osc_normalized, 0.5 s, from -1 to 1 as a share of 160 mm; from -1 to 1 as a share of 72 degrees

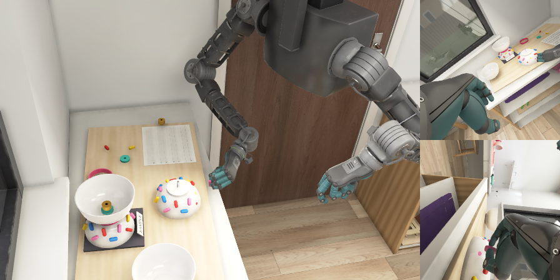R 407 7 69, 82 -32 -47, 44 88 18, 1, tips 17 34 106, 18 56 108, 7 43 71, -10 41 64. L 309 425 312, 0 0 -100, -91 42 0, 40, tips 15 -19 125, 23 -74 125, 6 -74 125, -10 -40 66. Base. Camera 1119 884 1183, -49 -60 -63, -80 60 4

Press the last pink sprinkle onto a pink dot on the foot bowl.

[0.073, 0.006, -0.050, -0.046, -0.011, 0.068, 1.00, 0.000, 0.000, 0.000, 0.000, 0.000, 0.000, 0.000, -0.001, 0.006, 0.000, 0.001, 0.009, 0.000, 0.000, 0.000, 0.000, 0.000, 0.000, 0.17, 0.000, 0.000, 0.000, 0.000, 0.000, 0.000, 0.000, 0.000, 0.000, 0.000, 0.000, 0.000, 0.000, 0.000, 0.000]
